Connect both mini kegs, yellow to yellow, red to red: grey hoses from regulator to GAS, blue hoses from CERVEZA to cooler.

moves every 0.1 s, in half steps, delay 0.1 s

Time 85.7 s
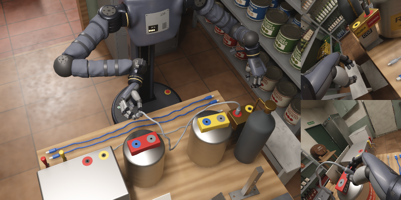C553 R488761430542532415411496454012t513532624i524559625m506559625r490542556l478542551e411749485 L626801507502600501462500592028t515475624i524432625m506432626r490460566l478461559e622796596

R506494487493510490500e521528492
R505500494498504495500e512520497
R501500498499502497500
hold
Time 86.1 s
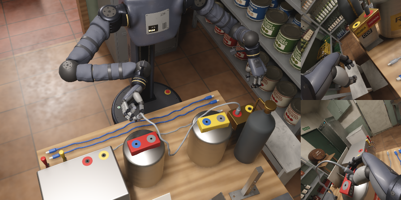C553 R489760428539527412408500460012t513532624i524559625m506559625r490542556l478542551e416754483 L626801507502600501462500592028t515475624i524432625m506432626r490460566l478461559e622796596

hold
hold
hold
hold
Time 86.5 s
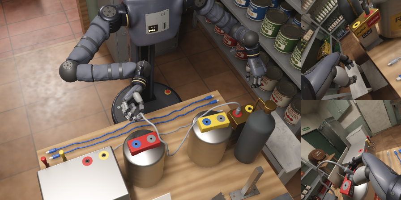C553 R489760428539526412408500460012t513532624i524559625m506559625r490542556l478542551e416755483 L626801507502600501462500592028t515475624i524432625m506432626r490460566l478461559e622796596

hold
hold
R500500500
hold
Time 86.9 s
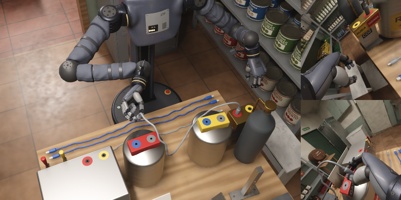C553 R489760428539526412408500460012t513532624i524559625m506559625r490542556l478542551e416755483 L626801507502600501462500592028t515475624i524432625m506432626r490460566l478461559e622796596

Rt506529489i497484494r500501499
hold
R503502497498500499500
R516508483491500496500e515520496
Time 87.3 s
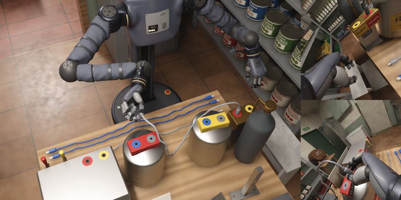C553 R489760428539526412408500460012t513532624i524559626m506559625r490543556l478542551e416755483 L626801507502600501462500592028t515475624i524432625m506432626r490460566l478461559e622796596

R532514468482500492500e527544494
R545518454476500489500e543570497
R548520451474500490500e549586504
R540528461475500491500e546592514
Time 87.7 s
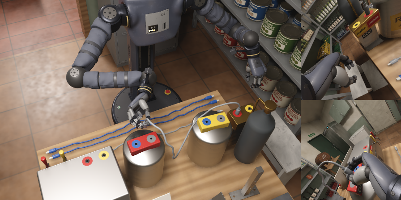C553 R496763420540512409408500460012t513532624i524559626m506559625r490543556l478542551e422763482 L626801507502600501462500592028t515475624i524432625m506432626r490460566l478461559e622796596

R526530472480500491500e534584522
R510524487487500494500e518556519
R501514498e505528513
R499506502
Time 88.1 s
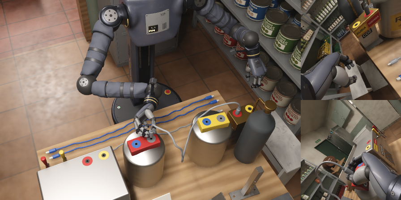C553 R501768415540499408408499460012t513532624i524559626m506559625r490543556l478542551e430780485 L626801507502600501462500592028t515475624i524432625m506432626r490460566l478461559e622796596

R500502500498500499500
hold
hold
hold
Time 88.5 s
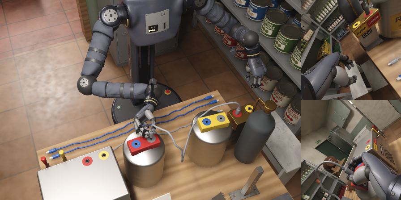C553 R501768415540498408408499460012t513532624i524559626m506559625r490543556l478542551e430781486 L626801507502600501462500592028t515475624i524432625m506432626r490460566l478461559e622796596

R500504500
R500508500
R500510500
R500508500
R502508501
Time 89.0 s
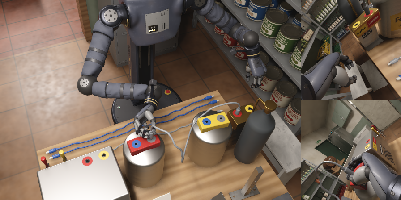C553 R501770415540498408408499460012t513532624i524559626m506559625r490543556l478542551e430782486 L626801507502600501462500592028t515475624i524432625m506432626r490460566l478461559e622796596

R504508502
R501506503
R499508502
R500508500
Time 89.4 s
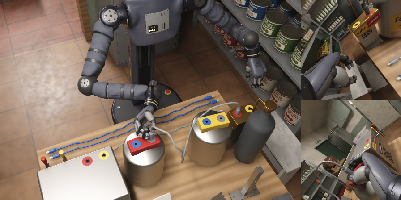C553 R501771415540498408408499460012t514532624i524559626m506559625r490543556l478542551e430783487 L626801507502600501462500592028t515475624i524432625m506432626r490460566l478461559e622796596

R501508498
R502510496
R503510497
R504510500t503529488i496483493
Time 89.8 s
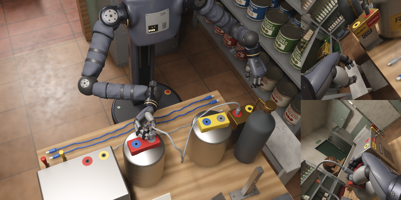C553 R501771414540497408408499460012t514532624i524560626m506559625r490543556l478542551e430784487 L626801507502600501462500592028t515475624i524432625m506432626r490460566l478461559e622796596

R502510501
hold
hold
Re501514507
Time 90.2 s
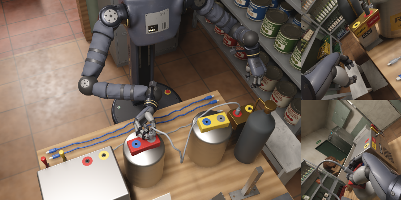C553 R501771414540497408408499460012t514533624i522560626m506559625r490543556l478542551e430784487 L625801507502600501462500592028t515475624i524432625m506432626r490460566l478461559e622796596

R504512502
R504512502499498502500
R504510502
R501508503
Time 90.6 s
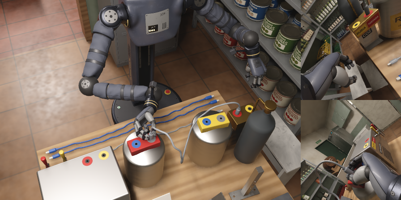C553 R501772414540497409408499460012t513533624i522560626m506560625r490543556l478542551e431786488 L625801507502600501462500592028t515475624i524432625m506432626r490460566l478461559e622796596

R503510503
Rt503528488i499483493
R502510501
R502512501502500501500
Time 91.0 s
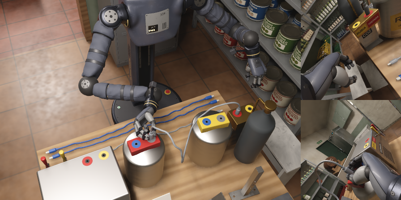C553 R501772415540496409409498460012t513533624i523560626m506560625r490543556l478542551e430786488 L625801507502600501462500592028t515475624i524432625m506432626r490460566l478461559e622796596

hold
hold
R502502501t501517494i498490496m500491496e505514509
R500494500t500503499i500498499m500498499e505516509
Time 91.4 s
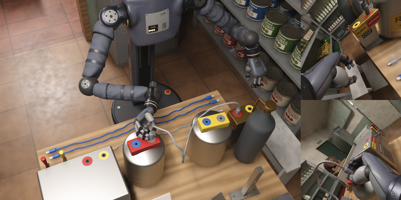C553 R501773415540496409408498460012t513533624i524559626m506560625r490543556l478542551e431786488 L626801507502600501462500592028t515475624i524432625m506432626r490460566l478461559e622796596

Rt500499500i500501500m500501500
Rt501498500i500503500m499503500
R501492503507500503500t501498500i500504500m500504500e505506502
R501488503515500507500t501496500i500506500m500505500r500499502l500499501e511512505
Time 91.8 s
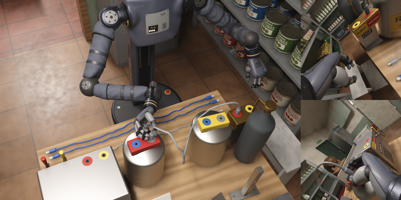C553 R501772415540497409409498460016t513530624i525561626m506562625r490543556l478542551e431788490 L626801507502600501462500592028t515475624i524432625m506432626r490460566l478461559e622796596

R500486500522500510500t501497500m500503500e515512505
R499486497529500513500t501499500i499502500r500500505l501498505e522508501
R501482498531500514500r500499504l500499503e528502495
R503482499531500514500t501501500r500499507l501499506
